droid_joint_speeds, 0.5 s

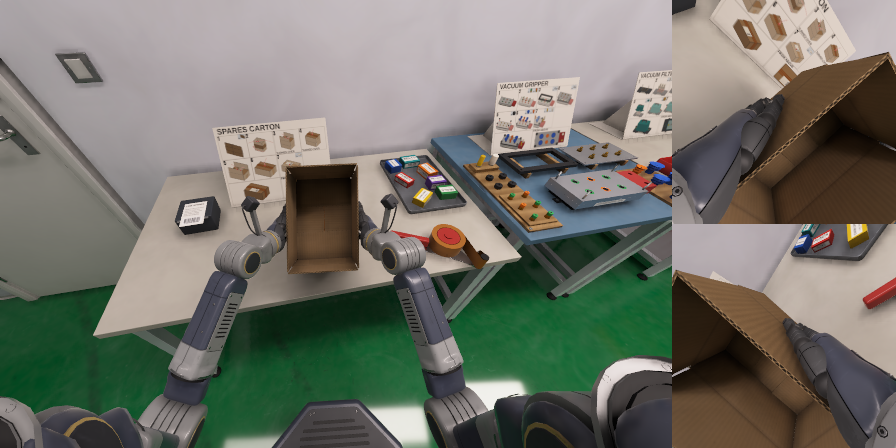R joints 3 13 -17 103 17 -54 90, 565 -28 947, 43 87 -24, 75 -50 -44, 29, tips 56 104 74, 26 143 98, 4 153 103, -17 144 98, -40 124 84. L joints 35 19 -51 102 25 -52 94, 568 41 948, 39 -89 -24, -77 -46 44, 30, tips 55 -104 74, 27 -144 96, 5 -154 101, -18 -145 96, -40 -123 85. Torso joints 565. Base. Head -3 47. Camera 113 -4 1425, 68 -4 -73, -5 -100 0

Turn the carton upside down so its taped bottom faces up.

[0.07, -0.36, -0.05, -0.15, 0.49, 1.01, -0.90, 0.68, -0.002, -0.001, 0.001, 0.002, -0.001, -0.001, -0.001, 0.002, -0.005, 0.001, 0.001, -0.004, 0.000, 0.000, 0.000, 0.36, -0.50, -0.17, -0.15, 0.59, 0.87, -1.29, 0.68, 0.004, 0.004, 0.000, 0.000, 0.000, 0.000, 0.000, 0.000, 0.000, 0.000, -0.002, 0.003, 0.002, -0.001, -0.001, 0.000, 0.000, 0.000, 0.000, 0.00, 0.00]
